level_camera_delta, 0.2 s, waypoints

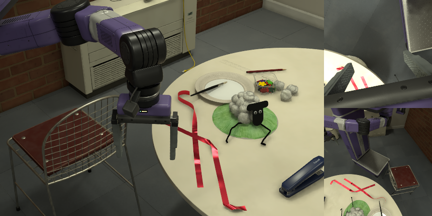R -40 668 791, 0 100 0, -100 0 7, 110. Camera 1684, 0 57 82, 100 0 0

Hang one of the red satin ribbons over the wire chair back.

R500500500500500500460
